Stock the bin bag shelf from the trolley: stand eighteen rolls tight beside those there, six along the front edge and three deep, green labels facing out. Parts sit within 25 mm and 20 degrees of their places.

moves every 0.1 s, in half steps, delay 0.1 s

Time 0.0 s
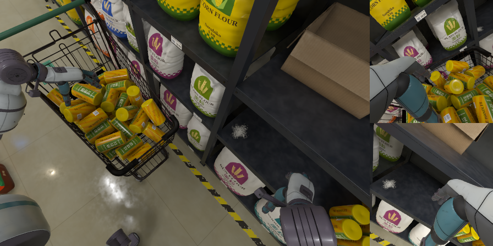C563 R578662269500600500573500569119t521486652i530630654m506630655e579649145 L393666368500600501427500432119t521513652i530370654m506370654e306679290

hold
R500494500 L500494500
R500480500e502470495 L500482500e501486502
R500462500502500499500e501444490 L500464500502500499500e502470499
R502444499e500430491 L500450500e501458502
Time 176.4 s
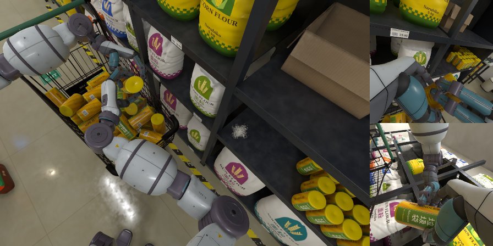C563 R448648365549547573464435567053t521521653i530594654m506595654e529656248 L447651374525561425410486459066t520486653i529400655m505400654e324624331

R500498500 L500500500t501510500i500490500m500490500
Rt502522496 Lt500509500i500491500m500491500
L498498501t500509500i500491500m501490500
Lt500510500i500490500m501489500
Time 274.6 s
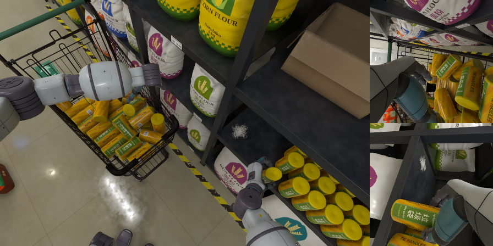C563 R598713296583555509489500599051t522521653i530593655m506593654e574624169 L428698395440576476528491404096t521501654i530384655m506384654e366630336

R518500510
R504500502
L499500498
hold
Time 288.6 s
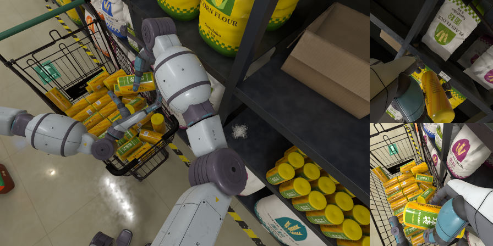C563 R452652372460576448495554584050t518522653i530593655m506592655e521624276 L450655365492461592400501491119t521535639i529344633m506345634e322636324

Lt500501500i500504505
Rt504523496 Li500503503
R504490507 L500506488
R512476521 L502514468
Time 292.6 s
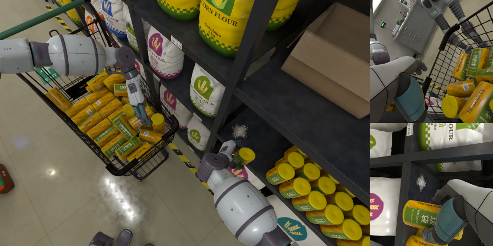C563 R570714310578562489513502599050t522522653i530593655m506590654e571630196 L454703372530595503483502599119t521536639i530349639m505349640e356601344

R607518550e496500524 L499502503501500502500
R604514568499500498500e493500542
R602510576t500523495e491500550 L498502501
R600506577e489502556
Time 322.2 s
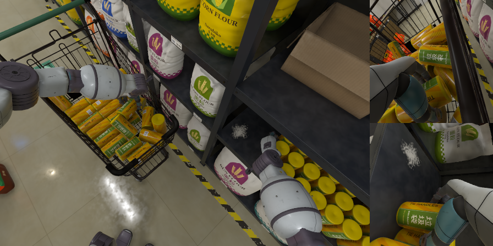C563 R613719325571571500497503600083t522507653i530608654m506613654e573624199 L425739401504599485589490457074t522484653i530390655m506389654e370620340

Rm500498501 Lt500498500
Rm499497500 Lt500498500
Lt500498500
Rm500498500 Lt499498500
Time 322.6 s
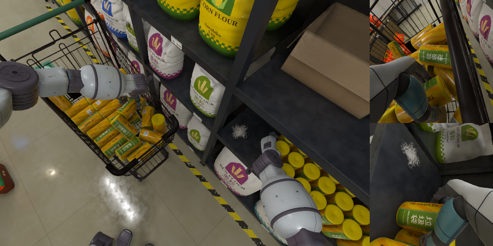C563 R613719325571571500497503600081t522508653i530608654m506610654e573624199 L425739401504599485589490457073t522482653i530390655m506389654e370620340

hold
Lt500498500
hold
Li500503500m500502500
Lt501490498i500509500m500505499
Lt501481497i500515500m500508500
R491494501 L500488500t501479497i500515500m500508500
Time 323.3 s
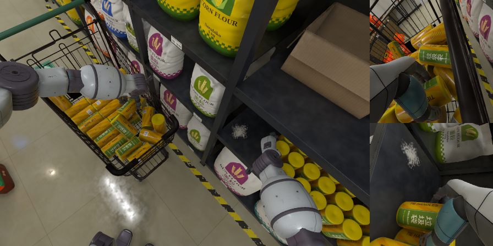C563 R613719325571571500497503600081t522508653i530608654m506609655e573624199 L425739401504599485589490457068t522480653i530392655m506390654e370620340

R477484500 L499468503t501478496i500517499m500509499
R457468498e506482491 L499438505m500509499
R435456493 L497412507t501479496i499516499m500509499
R411456481 L496388505501504502500e465430516
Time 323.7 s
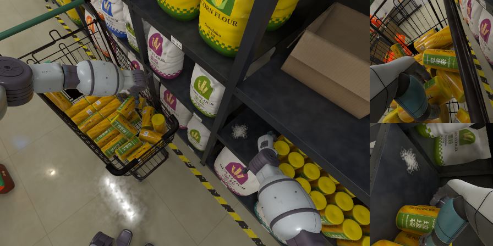C563 R607715325571571500497503600081t522508653i530608654m506609655e574622197 L425730402504599485589490457061t522476653i530395654m506393654e367616341

R392472460 L493382500501510506500t501479496i499516499m500509499e465424516
R386474450 L489394497504522514500e472430512
R383468454500496500500 L484428496509538523500e482444509
R388452477500490500500 L481454493512546528500e489454504
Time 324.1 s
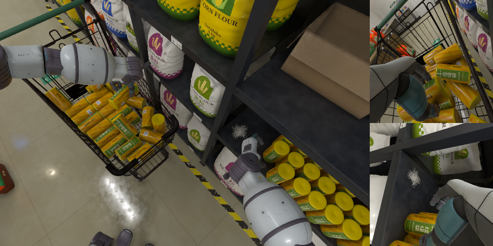C563 R584707317571571501496502600081t522508653i530608654m506609655e576620190 L422708402496599489584497446056t522474653i530398655m505396654e359601344

R395434505500484500500 L479464492511548530500e490460503
R403416526501480502500 L483462491513548529500t501479496i500516499m501509499e493456504
R404416530501478502500 L491468485511548530500e499460503
R402416531501476502500 L498466480511548530500e501466502
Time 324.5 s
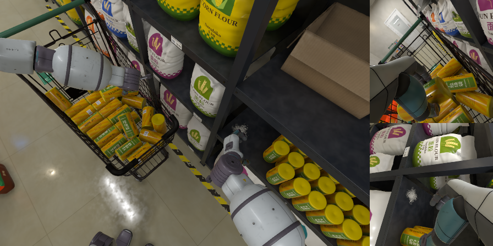C563 R559690319570571513481501598081t522508653i530608654m506609655e577615189 L417699400471595506553522418054t522473653i530399655m506398655e357590345

R400418532501476502500 L502462480514548531500e488482500
R398424531501476502500 L502466476512546532500e488488500
R396426533500476500500 L504472472512546532500e488494500
R395424535502474499500 L511464475512546532500e483494499
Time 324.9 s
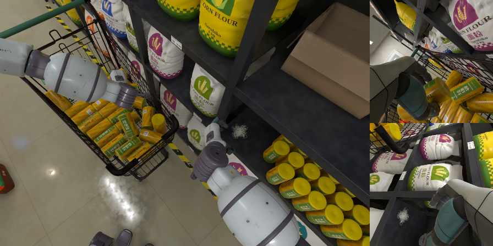C563 R537673326566571526464500593081t522508653i530608654m506609655e577612197 L417691396456585529515539409053t522473653i530400655m506399655e354586345

R394432534501474502500 L510470473512546532500e472512496
R392432535501474502500 L510468470512546532500e461524493
R392430535503474501500 L514466468513546534500e455528492
R390436534503474501500 L517470466512544535500e454532490
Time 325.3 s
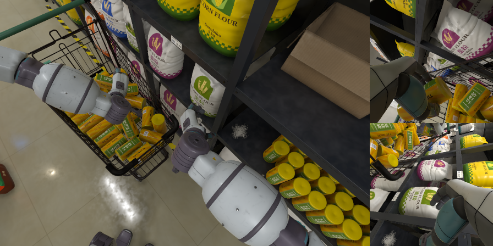C563 R514658333560570539446499584081t522508653i530608654m506609655e575608209 L420683391451569553474546415053t522473653i530400655m506399655e347589344

R391442536502474499500 L520472467512544535500e452534489
R389440537502472499500 L523470468513544534500e448530487
R388446535500472500500 L523472465514544536500e447532485
R386444536501472502500 L527468463514544536500e449524484
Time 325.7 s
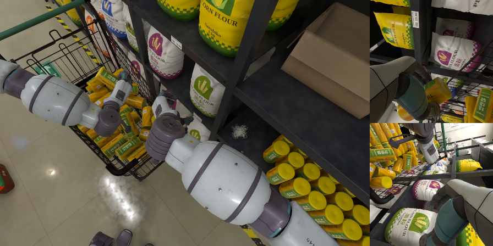C563 R490646341551569551430499572081t522508653i530608654m506609655e571604226 L425676385456550574437541434053t522473653i530400655m506399655e337596341

R386450536501472502500 L530470461515544536500e454516486
R386456536502472499500 L533470461514544536500e463500489
R385460537502472499500 L536470459514544536500e466494490
R392468537502472499500 L541468459516544537500e472488492
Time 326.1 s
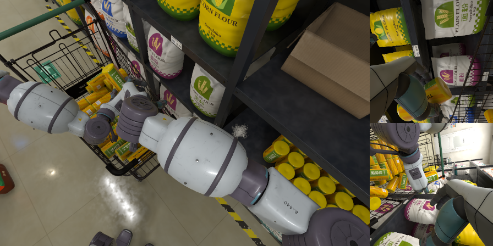C563 R464636349540568561417499556081t522508653i530608654m506609655e562599244 L433668377471531590411527463052t522473653i530400655m506399655e329597339

R403476533502474499500 L548470455514542538500e477492493
R421480524500480500500 L550470456513540534500e484492496
R439486518501484502500 L548474459511536530500
R461490512501490502500 L541478468511530526500
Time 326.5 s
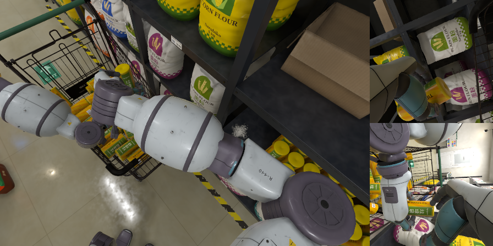C563 R448632355532568566410499544081t522508653i530608654m506609655e555596254 L443662369490518598401507489052t522473653i530400655m506399655e326596338

R483494506 L532480476508522521500e493492497
R498500501500498500500 L520490483504514514500e487508494
R502502499
hold
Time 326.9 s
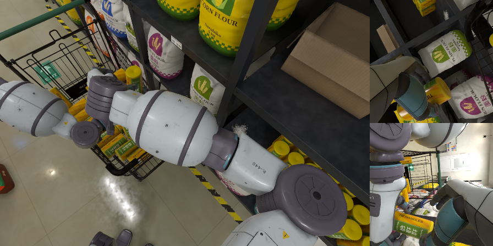C563 R444631356529568567409499541081t522508653i530608654m506609655e553596258 L449658364502512599400494503052t522472653i530400655m506399655e325594338

L499498503
hold
hold
R512506512496494505500t500501500i500499500m500499500
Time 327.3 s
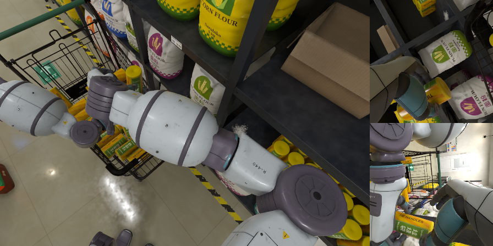C563 R444631356529568567409499541081t522508653i530608654m506609655e553596257 L449658364502512599400494503052t522472653i530400655m506399655e324594338

R523512523492490510500e516490481
R532520534491490512500e516490481
R530528538493490511500m500499500 L502500499
R522538540495494508500
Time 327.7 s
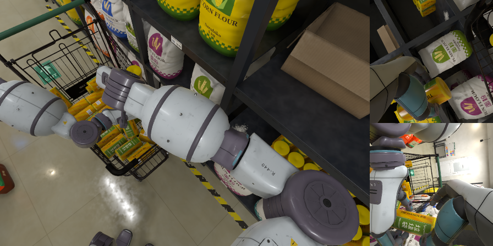C563 R448635361521573565407495535079t522508653i530608654m506608655e555594255 L449658364502512599400494503052t522472653i530400655m506399655e324594338

R514540538
R507536531
R506526522
R503512510 Lt499479495
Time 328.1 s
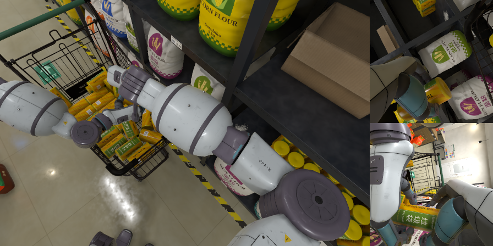C563 R451643369518574564406494533079t522508653i530608654m506607655e554598256 L449658364502513599400494503052t522472653i530400655m506399655e325594338

hold
hold
hold
hold
hold
